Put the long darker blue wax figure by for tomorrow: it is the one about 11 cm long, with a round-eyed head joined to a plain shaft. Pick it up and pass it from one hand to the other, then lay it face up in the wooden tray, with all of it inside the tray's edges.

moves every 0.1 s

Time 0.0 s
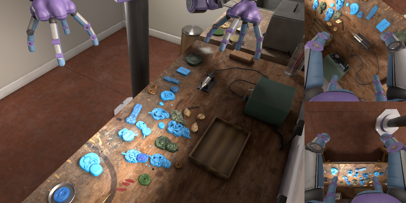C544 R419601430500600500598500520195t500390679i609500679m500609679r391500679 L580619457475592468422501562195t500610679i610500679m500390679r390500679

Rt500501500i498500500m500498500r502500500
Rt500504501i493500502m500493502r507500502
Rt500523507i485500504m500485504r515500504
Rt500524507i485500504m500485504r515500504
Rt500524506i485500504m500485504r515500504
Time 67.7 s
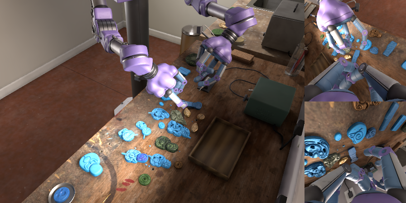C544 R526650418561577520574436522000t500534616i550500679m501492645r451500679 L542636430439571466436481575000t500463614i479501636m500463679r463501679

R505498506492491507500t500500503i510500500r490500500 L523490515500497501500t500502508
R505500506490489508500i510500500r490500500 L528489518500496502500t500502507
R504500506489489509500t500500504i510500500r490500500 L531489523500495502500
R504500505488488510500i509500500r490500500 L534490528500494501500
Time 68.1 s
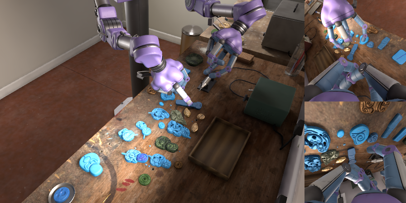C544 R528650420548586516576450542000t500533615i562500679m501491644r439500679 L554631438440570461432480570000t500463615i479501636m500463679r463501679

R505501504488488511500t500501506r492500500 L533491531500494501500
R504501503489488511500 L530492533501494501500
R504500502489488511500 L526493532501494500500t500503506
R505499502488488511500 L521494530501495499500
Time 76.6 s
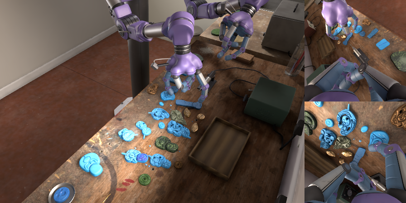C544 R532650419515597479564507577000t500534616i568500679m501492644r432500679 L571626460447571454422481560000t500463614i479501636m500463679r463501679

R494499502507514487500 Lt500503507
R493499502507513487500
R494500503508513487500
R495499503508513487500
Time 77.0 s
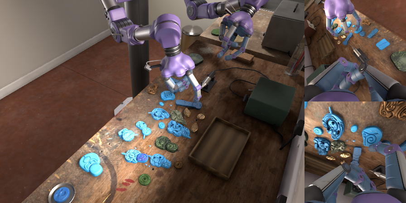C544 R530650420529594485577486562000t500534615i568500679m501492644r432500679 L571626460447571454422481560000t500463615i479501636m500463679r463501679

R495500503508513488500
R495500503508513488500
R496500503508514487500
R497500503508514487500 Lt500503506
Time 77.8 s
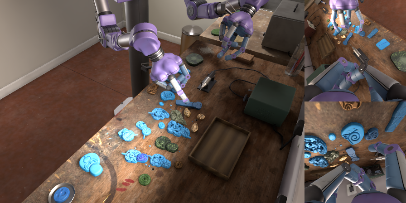C544 R528650423556582488582447522000t500535615i568500679m501492644r432500679 L571626460447571454422481560000t500463615i479501636m500463679r463501679

R499503500508513487500
R499504499508513487500
R499504499508513488500
R498505498507513488500 Lt500503506
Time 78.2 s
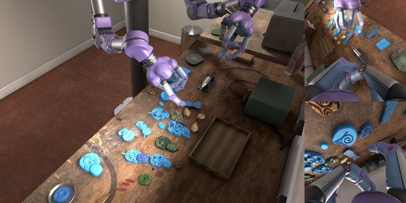C544 R528651422567573486573432499000t500534616i568500679m501492644r432500679 L571627460447571454422481560000t500463615i479501636m500463679r463501679

R498506497506512489500 Lt500503506
R498509497505510491500
R498512497504509492500
R498511497503506494500 Lt500502508
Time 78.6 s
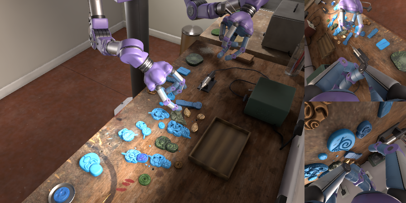C544 R528655421573565481563424484000t500534615i568500679m501492644r432500679 L571626460447571454422481560000t500464614i479501636m500463679r463501679

hold
hold
hold
hold
Ri489500500r511500500 Lt500503506
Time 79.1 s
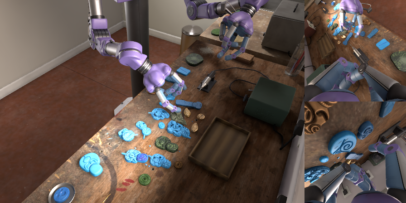C544 R527655420574564480562423483000t500534615i568500679m501492644r432500679 L571627460447571454422481560000t500463615i479501636m500463679r463501679

Ri494500503r506500503 Lt500503506
Ri494500503r506500503
Ri494500502r506500502
Ri491500501r508500501 Lt500502508
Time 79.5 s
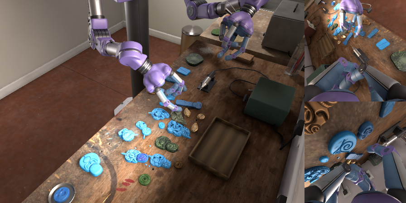C544 R528655420574564480562423483000t500534616i560500682m501492644r439500682 L571627460447571454422481560000t500463614i479501636m500463679r463501679

Ri490500500r509500500
Ri490500500r509500500
Ri490500499r510500500 Lt500503506
Ri490500499r510500500
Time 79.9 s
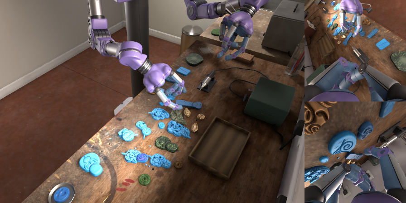C544 R528655420574564480562423483000t500534615i548500682m501492644r450500682 L571626460447571454422481560000t500463615i479501636m500463679r463501679

Ri490500499r510500499 Lt500503506
Rt500500505i490500499r511500499 Lt500503506
Rt500500503i490500498r511500498
Ri490500498r511500498
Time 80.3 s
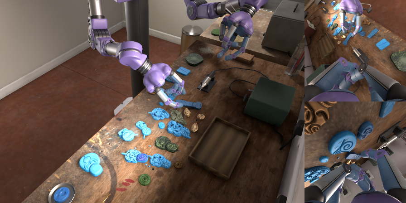C544 R528655420574564480562423483000t500534616i537500680m501492645r463500681 L571626460447571454422481560000t500463614i479501636m500463679r463501679

R500502500t500500504 Lt500502508
R500504500500500502500
R501506501t500501505
R501505501500500502500t500501506
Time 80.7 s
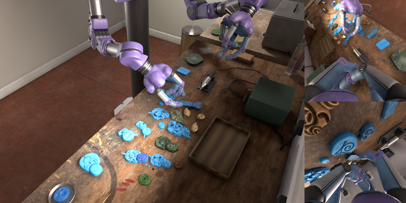C544 R528657421573565480563424483000t500534616i530500679m501492644r470500679 L571627460447571454422481560000t500463616i479501636m500463679r463501679

R500506501501501502500
R500505500 Lt500503506
R500505500500500501500t500500504 Lt500503506
R500505500t500500503
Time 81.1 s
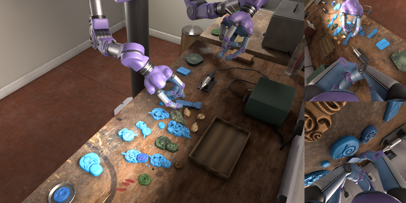C544 R528659421572567480565426482000t500534616i530500679m501492645r470500679 L571627460447571454422481560000t500463614i479501636m500463679r463501679

R500504500
R500503500t500500504 Lt500502508
R500502500
R500502500t500501505
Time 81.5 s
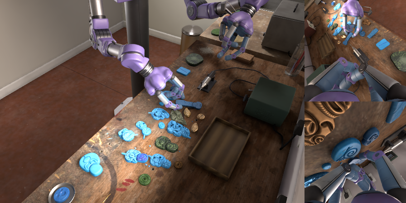C544 R528660421572567480565426482000t500533616i530500679m501492644r470500679 L571626460447571454422481560000t500463616i479501636m500463679r463501679

Rt500501506 Lt500503506
R500502500
Rr500500499 Lt500503506
Rt500500504 Lt500503506
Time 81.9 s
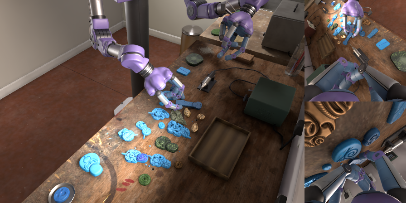C544 R528661421572567480565426482000t500534616i530500679m501492645r470501679 L571626460447571454422481560000t500463614i479501636m500463679r463501679

R500500500t500500503r500499499
hold
Rt500500504r500498501 Lt500502508
Rr500499501
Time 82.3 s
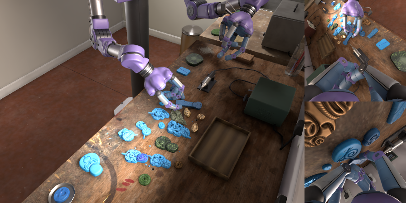C544 R528661421572567480565426482000t500533616i530500679m501492644r471500678 L571626460447571454422481560000t500463615i479501636m500463679r463501679

Rt500501505r500500501
Rt500501506r499500501
Ri494500500r504500500
Rr506500500 Lt500503506
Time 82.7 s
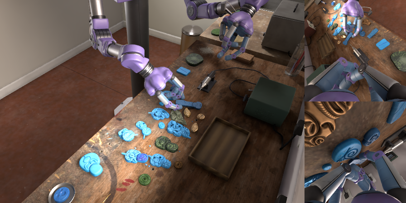C544 R528661421572567480565426482000t500534616i529500679m501492644r471500679 L571626460447571454422481560000t500463615i479501636m500463679r463501679

Rt500500503i494500500 Lt500503506
Ri494500500r506500500
Ri494500500r506500500
Rt500500504i494500500r506500500 Lt500502508
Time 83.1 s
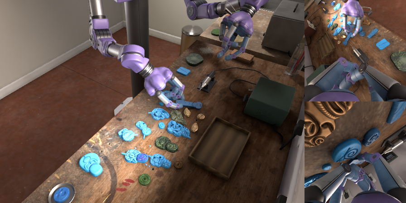C544 R528661421572567480565426482000t500533616i523500680m501492644r477500680 L571626460447571454422481560000t500463614i479501636m500463679r463501679

Ri494499500r506499500
Rt500501505r506499499
Rt500501506i494498499r506498499 Lt500503506
Ri494497499r506498499
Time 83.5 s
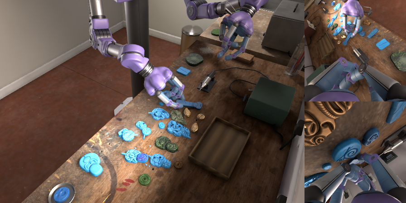C544 R527660421572567480565426482000t500534616i522501682m501491644r478500682 L571626460447571454422481560000t500463615i479501636m500463679r463501679

Ri494497499 Lt500503506
Lt500503506
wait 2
R501502500 Lt500502508
R501500500
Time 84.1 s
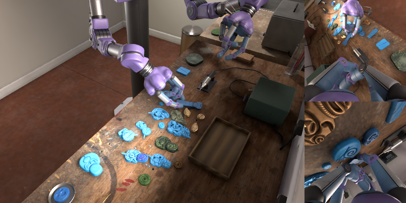C544 R527660421572567480565426482000t500534616i521500683m501492644r478500683 L571626460447571454422481560000t500463615i479501636m500463679r463501679

R501499500
R501497500
R500496500
R500494500i494500498 Lt500503506
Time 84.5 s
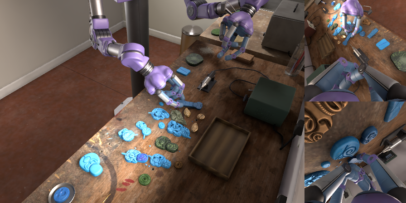C544 R528659421572567480565426482000t500534616i520498682m501492644r479499682 L571627460447571454422481560000t500463615i479501636m500463679r463501679

R500494500t500500503i494500498 Lt500503506
R500493499i494500498r505500499
R500492499
R500492500t500500504 Lt500502508
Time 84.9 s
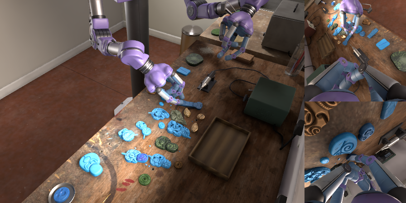C544 R528656421572567480565426482000t500533616i513498680m501492644r485499681 L571627460447571454422481560000t500463614i479501636m500463679r463501679

R500495500
Rt500501506
Lt500503506
Ri506502501m499494499r494501501
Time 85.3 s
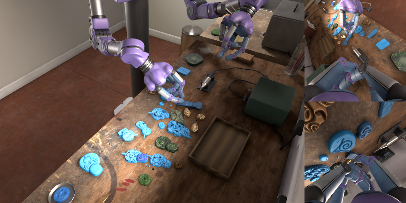C544 R528655421572567480565426482000t500534616i512498680m501492644r486499681 L571626460447571454422481560000t500463615i479501636m500463679r463501679

Rm499509510 Lt500503506
Rt500500504i506502501m499509510r494501501 Lt500503506
Rt500500502i506501500m499510509r494500500
Rt500499502i506500500m500510509r494500500
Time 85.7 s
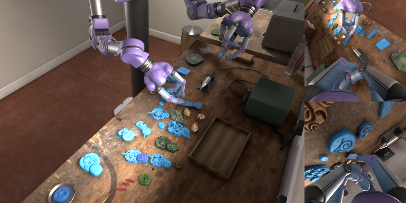C544 R528655421572567480565426482000t500534618i519500681m500501655r480500681 L571626460447571454422481560000t500463614i479501636m500463679r463501679

Rt500500502i506500500m500511509r494500500 Lt500502508
Rt500500502i506500500m500511508r494500500
Rt500501502i506500500m500512508r494500500
Ri506500500m500512508r494500500
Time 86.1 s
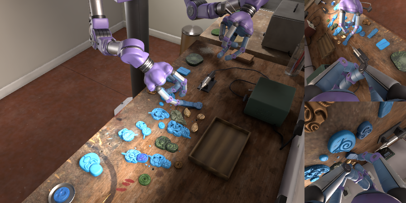C544 R528655421572567480565426482000t500534621i525500680m500513665r473500681 L571627460447571454422481560000t500463616i479501636m500463679r463501679

Rt500500501i506500500m500512507r496500499
Ri506500499m500513506 Lt500503506
Rt500500499i506500499m500513506r500500498 Lt500503506
Rt500500499i506500499m500510505
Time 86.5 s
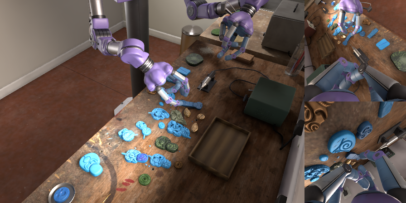C544 R528655421572567480565426482000t500534621i532500679m500528673r470500680 L571627460447571454422481560000t500463614i479501636m500463679r463501679

Ri505500499m500507504
R504492499500500502500m500505503 Lt500502508
R509480497501500504500t500500501i502500500m500504503 Lt500502507
R510478497493491507500
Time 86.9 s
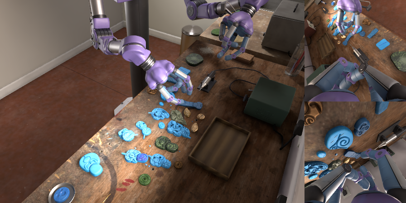C544 R529651420570569481567428482000t500534621i537500678m500536678r470500679 L571627460447571454422481560000t500463616i479501636m500463679r463501679

R505488499480478509500 Lt500503506
R501498500470468509500
R500500500467465509500 Lt500503507
R500501500466465509500 Lt500503506
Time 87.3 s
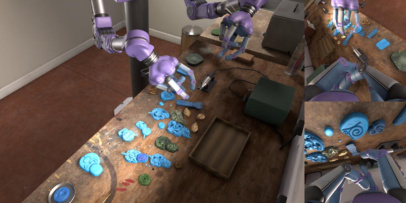C544 R530648420568571482572440535000t500535622i537500679m500537679r470500679 L571627460447571454422481560000t500463615i479501636m500463679r463501679

R500500500466465509500
R500500501467465509500 Lt500503507
R500500500467465509500
R500500500467465509500
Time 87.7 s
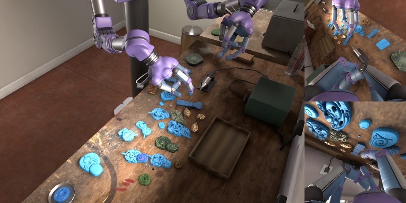C544 R530648420568571482545479587000t500534622i537500679m500537679r470500679 L571626460447571454422481560000t500464615i479501636m500463679r463501679

R500500500467466509500 Lt500502507
R500500500466466509500
R500500500466465509500
R500500500467465509500
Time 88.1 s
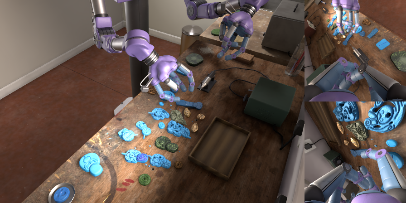C544 R530648420568571481496529596000t500535622i537500679m500537679r470500679 L571626460447571454422481560000t500463614i479501636m500463679r463501679

R500500500473471507500t500500501 Lt500503506
R500500500485485504500
Rt500499500 Lt500503507
R500500500500500500500t500500499
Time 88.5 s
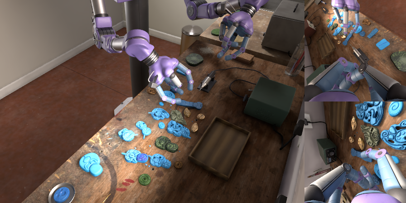C544 R530648420568571481470550581000t500534622i537500679m500537679r470500679 L571627460447571454422481560000t500463614i479501636m500463679r463501679

hold
Rr506500500
Rr508500499
Rt500500501r513500494
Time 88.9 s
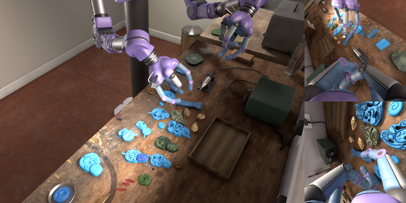C544 R530648420568571481470550581000t500535621i537500679m500537679r474500679 L571627460447571454422481560000t500463614i479501636m500463679r463501679

Rr513500493 Lt500502507
Rr513500493 Lt500503506
Rr513500492
Rt500500499r512500492 Lt500503507
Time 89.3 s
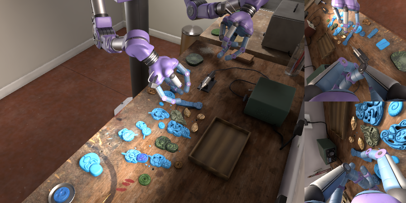C544 R530648420568571481470550581000t500535622i537500679m500537679r489500671 L571627460447571454422481560000t500464614i479501636m500463679r463501679

Rr512500491
Rr511500491 Lt500502508
Rr511500491
Rr510500490
